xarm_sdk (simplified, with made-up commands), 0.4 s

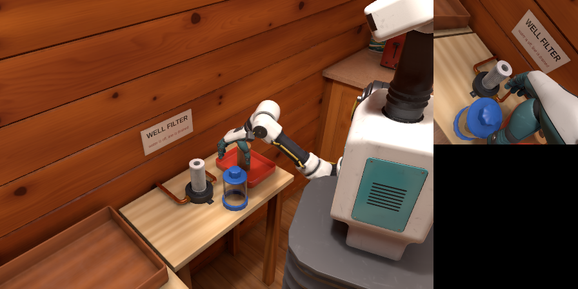R 427 -264 216, 1 1 -100, 100 0 1, 87, tips 15 -4 124, 21 98 126, 4 98 126, -13 98 122, -28 98 106. Base. Camera 59 612 956, 36 -73 -58, -91 -42 -4
arm.set_servo_cartesian([427.0, -264.0, 215.5, 179.6, -0.5, 90.1])
arm.set_gripper_position(769)
arm.move_thumb(15.1, -4.2, 124.4)
arm.move_index(21.5, 97.7, 125.5)
arm.move_middle(3.9, 97.5, 125.7)
arm.move_ring(-12.9, 98.1, 122.0)
arm.move_little(-27.6, 97.8, 105.8)
base.move(0.0, 0.0, 0.0)

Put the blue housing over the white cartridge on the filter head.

arm.set_servo_cartesian([424.8, -265.0, 211.1, 180.2, 0.3, 90.2])
arm.set_gripper_position(772)
arm.move_thumb(15.7, -3.9, 124.6)
arm.move_index(21.4, 97.9, 125.5)
arm.move_middle(4.0, 98.5, 125.6)
arm.move_ring(-12.8, 98.3, 122.0)
arm.move_little(-27.5, 97.8, 105.9)
